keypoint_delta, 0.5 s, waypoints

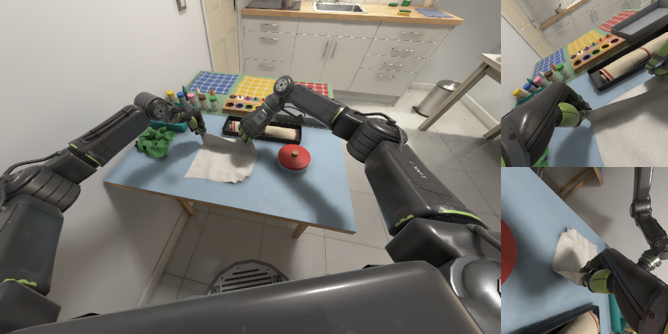R -7 453 476, -31 92 24, -65 -2 -76, 0, tips 13 55 120, 23 54 126, 4 45 125, -13 47 121, -27 49 109. L -193 447 516, 23 97 1, -23 6 -97, 0, tips 12 -48 123, 22 -51 126, 2 -50 127, -13 -47 122, -28 -49 109. Base. Camera 517, 0 79 61, 100 0 0

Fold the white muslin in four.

R492496465500496507503499505t507526482i496474488m501490494r500500500l500500500 L491496461503500513503498513t509467480i497523488m503513493r500499500l500500500
